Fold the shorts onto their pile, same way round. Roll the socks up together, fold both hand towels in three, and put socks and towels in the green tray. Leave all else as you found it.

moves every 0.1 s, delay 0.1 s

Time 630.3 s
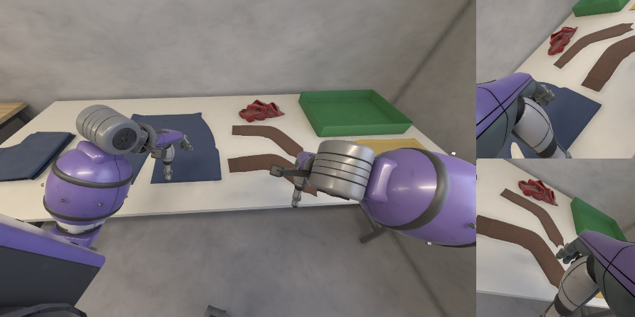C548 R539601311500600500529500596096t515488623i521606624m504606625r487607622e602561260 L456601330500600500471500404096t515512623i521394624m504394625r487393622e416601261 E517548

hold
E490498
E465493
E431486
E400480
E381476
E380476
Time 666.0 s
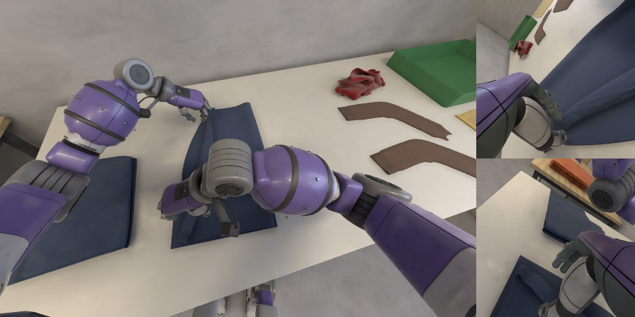C558 R472609275499600500400499498060t515510624i521584625m504585625r487585622e565587274 L466611353500597523402504483015t515468624i521438626m504438625r487437621e412580276 E505558

R532494527500513499500 L508500477494506500500t500496499i500505499m500503499
R531496528500514500500 L508501479495505501500t500499500i500501500m500501500
R531497528500514500500 L507502480495505501500t500496499i500503499m500502499
R531498528500514500500 L507502480495505500500t501492497i500504498m500502499
R530498529500514499500 L507503481495504500500t500500501i500499500m500499500
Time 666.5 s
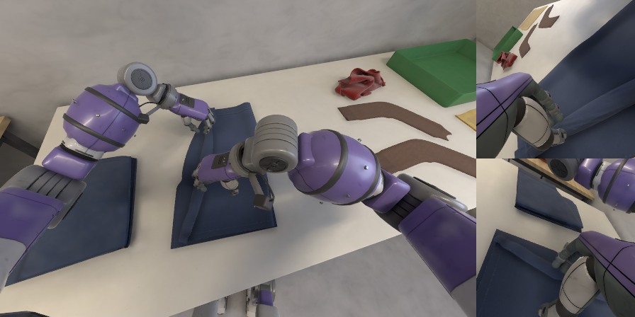C558 R491606292500600500403500526060t515510624i521584625m504585625r487585622e583582270 L470611340501599512400502493008t516465623i521443624m504441625r487439622e410581274 E505558

R530498530501514499500 L507504482495504501500
R531498532501514500500 L507505482495504501500
R530499531500514500500 L507505483496504500500
R530499532500515500500 L506506484497503500500
R529498533500515500500 L505507486497503501500
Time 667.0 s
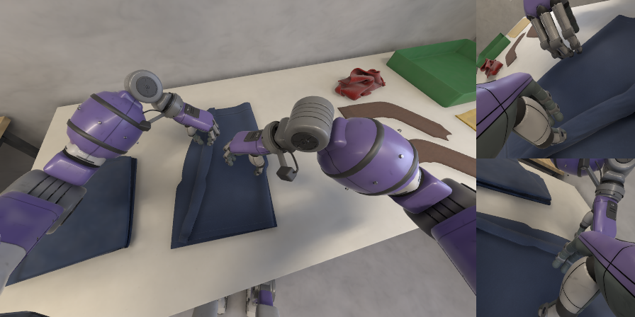C558 R505605306500600500412500547060t515510624i521584625m504585625r487585622e591579267 L473614331501600505400501499012t515467625i521440625m504439625r487439622e410582272 E505558

R530499534500515499500 L505507487497503501500
R530499534501515499500 L505508488497503500500
R527499532501515500500e508492499 L504508491498502500500
R524500529500513500500 L503507493
R519500524500510500500 L502505495499501500500
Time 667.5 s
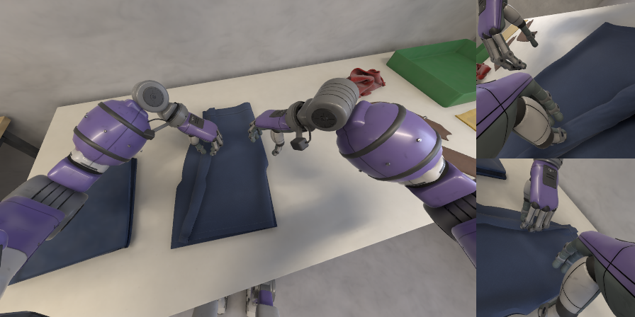C558 R522605325500600500429500571060t515510624i521584625m504585625r487585622e597574265 L476618324500600501400500503012t515467625i521440625m504439625r487439622e410584270 E505558

R514500518500508500500 L501504497
R507500509 L501503499
R502500503
hold
R500500500
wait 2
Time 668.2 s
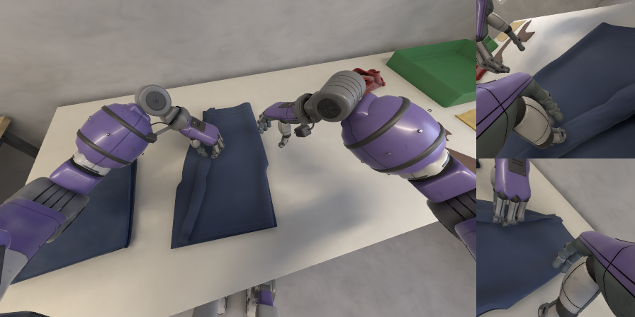C558 R525605330500600500435500576060t515510624i521584625m504585625r487585622e597573266 L476619324500600500400500504012t515467625i521440625m504439625r487439622e411585270 E505558

L500501500
L500504500
L500507500
L501509499
L501509499
L501507500
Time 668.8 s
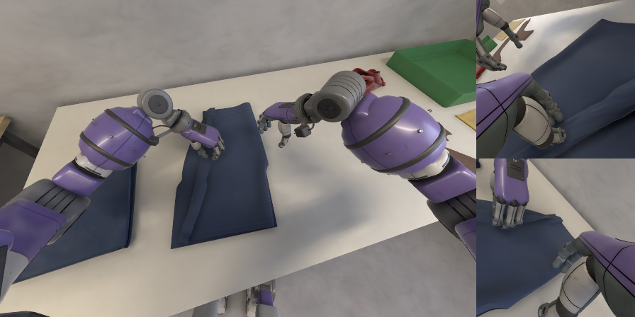C558 R525605330500600500435500576060t515510624i521584625m504585625r487585622e597573266 L477622323500600500400500504012t515467625i521440625m504439625r487439622e411585269 E505558

L501505500t500500499
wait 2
L500503500
Lr500501500
Lt499504501i500496501m500496501r500498501
L498503500t499518502i500482502m500482502r500484503
L497503500t499533501i500467501m500467501r500469502
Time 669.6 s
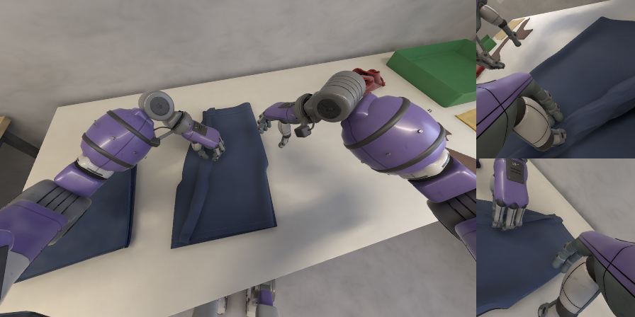C558 R525605330500600500435500576060t515510624i521584625m504585625r487585622e597574266 L477623324500600500400500504013t515467624i521440625m504439625r487439622e411586269 E505558

L496503500t500537500i500465499m500466499r500466499
L496503500t500534498i500470497m500472498
L497503500t501518497i500479496m500480497r500488497
L497502500t500504499i500487496m500487497r500496499
L497501500t500497501i500493498
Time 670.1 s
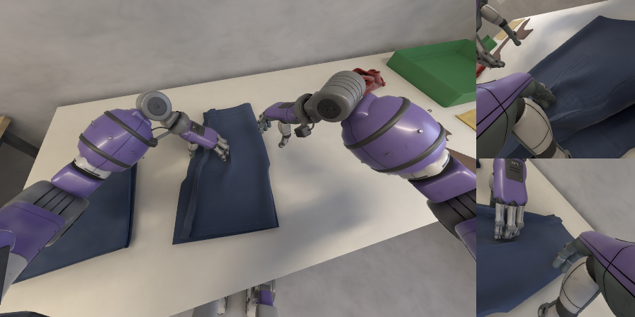C558 R525605330500600500435500576060t515510624i521584625m504585625r487585622e597573266 L475623324500600500400500504095t515509624i521397625m504400625r487402622e411586268 E505558

L497500500t500496501i500503501m500496500
L497500500i500508503m500499501
L497500500m500502502r500502500
L496500500t500494501i500508502m500507502r500504500
L496500500t500489502i500508502m500508502
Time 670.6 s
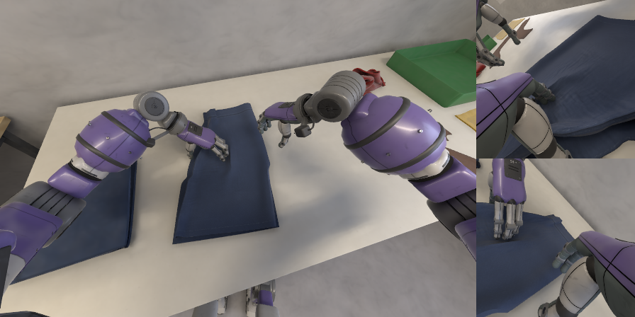C558 R525605330500600500435500576060t515510624i521584625m504585625r487585622e597573266 L473624324500600500400500504095t515506624i521397625m504393624r487401622e410585268 E505558

L496501500t500487502i500509502m500508501
L497501500t500491501r500501500
L496501500t500497500i500503500r500501500
L496502500t500502499m500501500r500502500
L496502500t500505499i500500499m500501500
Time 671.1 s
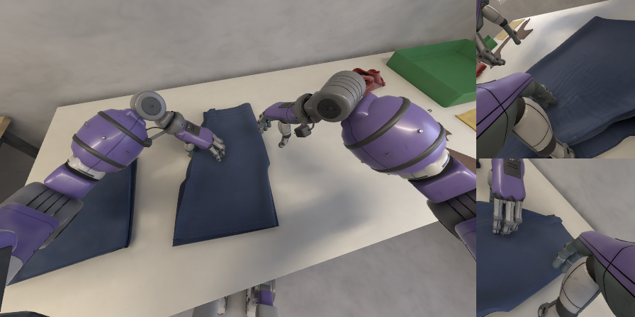C558 R525605330500600500435500576060t515510624i521584625m504585625r487585622e597573266 L472623324501600500400501504075t515493626i521405626m504402625r487405622e408585267 E505558

L496501501t500505499r500502500
L496501501m500502500r500502500
L496501500t500503499r500502500
L496501500
L496501500r500501500
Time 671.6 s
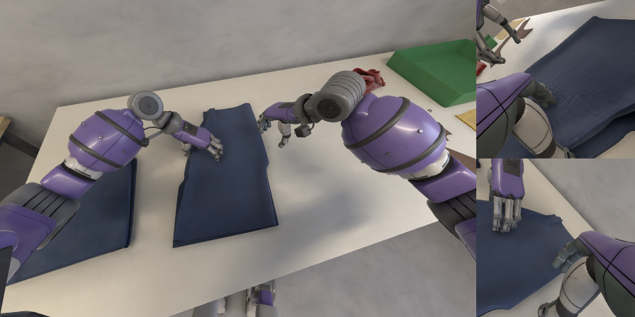C558 R525605330500600500435500576060t515510624i521584625m504585625r487585622e597573266 L470623324501600500400501504081t515499625i521404625m504401625r487408622e407584266 E505558

L496501500m500502500r500501500
L496501500m500503500
L496501500r500501500
L496501501
L496501501r500501500
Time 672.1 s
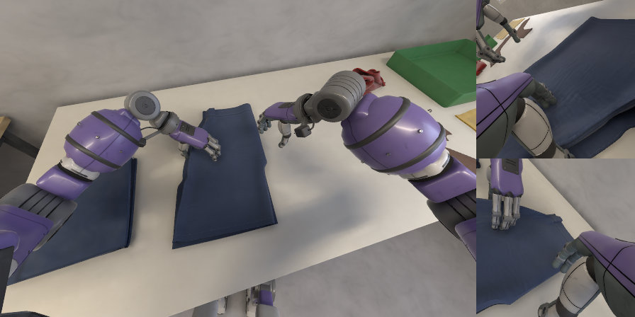C558 R525605330500600500435500576060t515510624i521584625m504585625r487585622e597573266 L468623324501600500400501504082t515500624i521404625m504402625r487409622e407584266 E505558

hold
L498501500
hold
hold
L500501500
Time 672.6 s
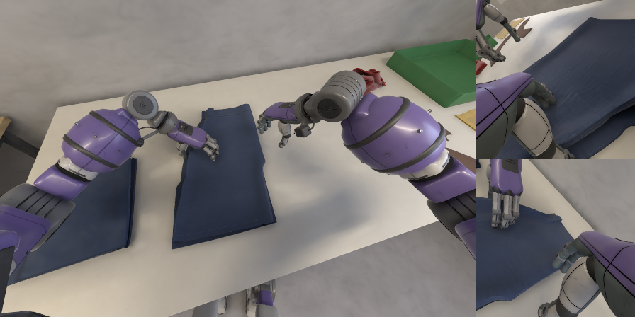C558 R525605330500600500435500576060t515510624i521584625m504585625r487585622e597573266 L467623324501600500400501504082t515500624i521404625m504402625r488409622e406584266 E505558

R500500501500501500500t500504500i500496500m500497500r500497500 L500499500t500496501i500504501m500504501
R500500506500502500500t500506500i500495500m500495500r500495500 L500491500500498501500t501481501i500512501m500508501
R500500512500503500500t500505500i500495500r500495500 L500482501500496501500t502466498i500520501m500512500
R501500518500504500500t500502500i500499500m501500500 L501477503500495500500t503458493i500524499m500514499r500501500
R501500520500505500500t500508500i500495500m500498500 L502480504500493500500t503464488i500524496m500516498r500506500
R501500521501506500500t500501500i500499500r500499500 L503487506500491500500t498515501i500492499m500501500
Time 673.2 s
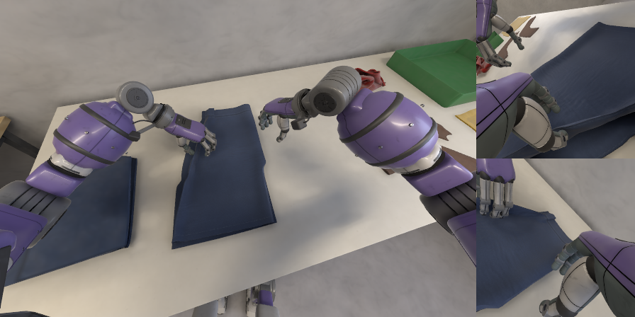C558 R526605336500600499439500579050t515515624i521579625m504581625r487580622e595574268 L467616325500600500400500498027t517463622i521427626m504416625r488410622e405582267 E505558

R501500521501506500500t500505500i500496500m500497500 L504494507500489500500i500490500m500502501r500510500
R501501516500505500500t500497500i500501500m500499500 L503498507500491500500t497526506i500492501m500503501r500510500
R500500508 Lt499512501i500499500m500504500r500505500
L501500501t500504500
Li500499500m500499500
